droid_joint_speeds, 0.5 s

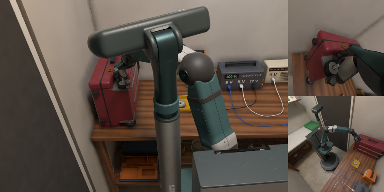R joints -33 16 91 36 1, 548 336 987, -1 1 -100, 85 53 0, 66, tips 16 6 124, 24 87 125, 6 87 125. Torso joints 462. Base. Camera -428 194 1643, 79 4 -61, -2 -99 -10

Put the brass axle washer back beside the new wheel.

[0.00, -0.03, -0.22, 0.26, -0.04, 0.33, 0.000, 0.002, 0.000, 0.000, 0.000, 0.000, 0.000, 0.000, 0.000, 0.000, 0.000, 0.000, 0.000]
